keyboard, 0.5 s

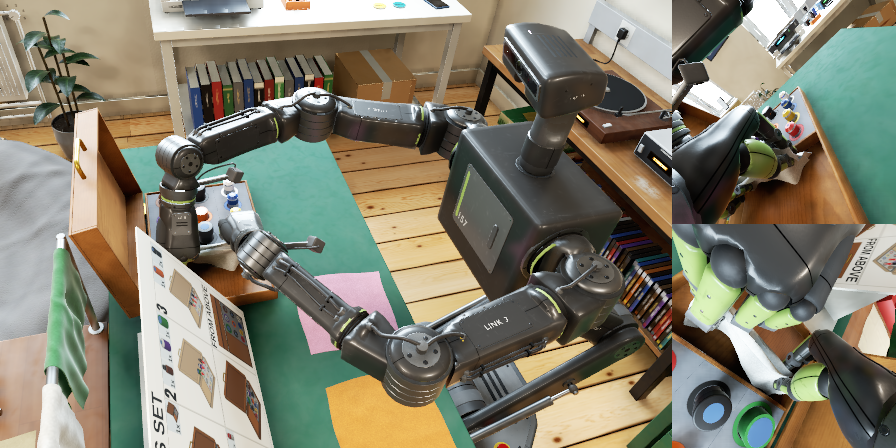R -243 808 720, -30 92 25, 28 33 -90, 0, tips 14 40 125, 24 49 125, 6 50 126, -10 43 56, -22 41 51. L -121 793 747, -20 93 29, 27 34 -90, 0, tips 13 -40 125, 23 -47 125, 6 -49 126, -10 -43 56, -22 -42 51. Base. Camera 1635, 5 69 72, 100 -8 0

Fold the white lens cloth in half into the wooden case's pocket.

R> d5 f13 s14 L> d5 f17 s18
